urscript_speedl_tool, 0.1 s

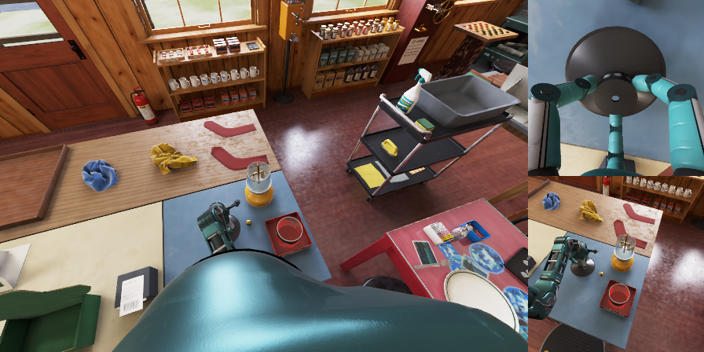R -183 823 313, 0 100 0, 12 0 -99, 48, tips 0 -32 152, 28 16 153, -28 16 152. Camera 1710, 0 81 58, 100 0 0

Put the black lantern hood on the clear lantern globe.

speedl(in_tool([0.056, -0.063, -0.216, 0.01, -0.01, 0.21]), a=5)
rq_move(198)
set_thumb([0.000, 0.000, 0.000])
set_index([0.000, 0.000, 0.000])
set_middle([0.000, 0.000, 0.000])
